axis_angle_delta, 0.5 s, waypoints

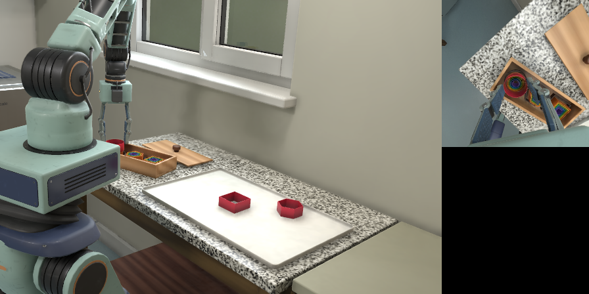R 502 244 74, -1 1 -100, 73 -68 -1, 60. Base. Camera -702 -750 557, 85 43 -31, 47 -88 6

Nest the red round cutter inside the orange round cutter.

position: 0.0 0.0 -2.5; rotation: 0.15 -0.62 -0.77 0.1; gripper: 5.4
base: 0.0 0.0 0.0
